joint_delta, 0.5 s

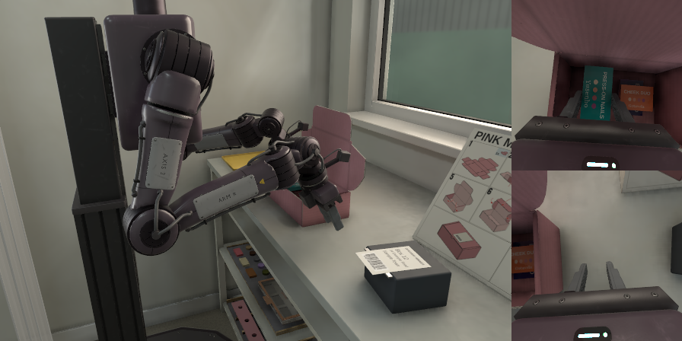R joints -21 7 -3 129 -17 -82 23, 417 -201 50, 43 -1 -90, 0 -100 1, 35. L joints 10 19 -49 117 15 -93 36, 442 44 67, 42 1 -91, 1 -100 0, 54. Torso joints 719. Base. Camera -40 -933 477, 31 89 -32, 94 -34 -3

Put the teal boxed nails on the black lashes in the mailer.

L482506489461504558507497 B500500500
